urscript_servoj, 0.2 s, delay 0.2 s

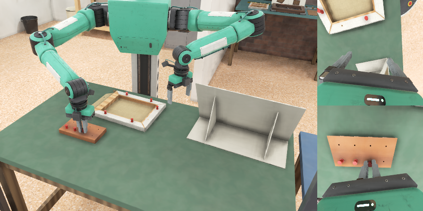R joints 82 25 -96 72 -94 79 -129, 697 -140 41, -1 0 -100, 4 100 0, 12. L joints 109 55 -119 120 -88 73 -69, 496 265 133, 1 0 -100, -75 66 0, 110. Torso joints 639. Base. Camera 1605 290 784, -84 -9 -54, -13 99 3
servoj([1.4343, 0.4309, -1.6813, 1.2641, -1.6402, 1.3755, -2.2502]) # right
rq_move(227) # right
servoj([1.9002, 0.9565, -2.0723, 2.0905, -1.5286, 1.2789, -1.2110]) # left
rq_move(0) # left
set_torso([0.639])
set_base([0.000, 0.000, 0.0000])

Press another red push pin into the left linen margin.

servoj([1.4875, 0.3997, -1.6616, 1.3570, -1.6203, 1.4359, -2.2103]) # right
rq_move(255) # right
servoj([1.9001, 0.9581, -2.0726, 2.0903, -1.5287, 1.2790, -1.2127]) # left
set_base([0.000, 0.000, 0.0002])
